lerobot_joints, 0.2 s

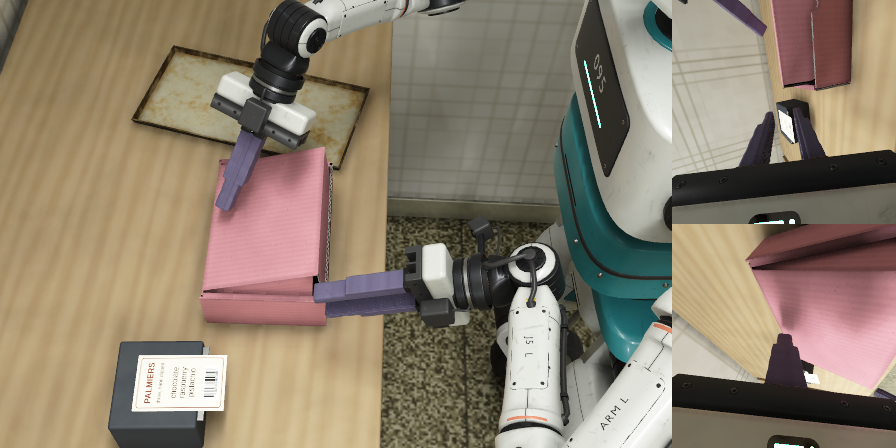R joints 51 26 -48 94 56 -72 -19, 588 -44 117, 40 48 -78, -87 45 -18, 0. L joints 55 44 -103 140 -24 -94 6, 446 128 135, 94 -7 -34, -34 0 -94, 31. Torso joints 388. Base. Camera 443 661 1094, -1 -56 -83, -100 1 0
{"right_j1.pos": 51.0, "right_j2.pos": 26.5, "right_j3.pos": -47.6, "right_j4.pos": 93.7, "right_j5.pos": 56.3, "right_j6.pos": -71.9, "right_j7.pos": -18.8, "right_grip.pos": 0, "left_j1.pos": 55.3, "left_j2.pos": 44.2, "left_j3.pos": -102.7, "left_j4.pos": 139.9, "left_j5.pos": -23.9, "left_j6.pos": -94.0, "left_j7.pos": 6.2, "left_grip.pos": 24, "t1.pos": 387.8, "forward.pos": 0.0, "left.pos": 0.0, "turn_left.pos": 0.0}

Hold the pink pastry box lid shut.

{"right_j1.pos": 44.3, "right_j2.pos": 37.0, "right_j3.pos": -42.6, "right_j4.pos": 105.7, "right_j5.pos": 62.4, "right_j6.pos": -68.3, "right_j7.pos": -21.2, "right_grip.pos": 0, "left_j1.pos": 56.3, "left_j2.pos": 51.8, "left_j3.pos": -104.6, "left_j4.pos": 136.9, "left_j5.pos": -29.7, "left_j6.pos": -88.4, "left_j7.pos": 10.8, "left_grip.pos": 24, "t1.pos": 388.0, "forward.pos": -0.2, "left.pos": -0.1, "turn_left.pos": 0.0}
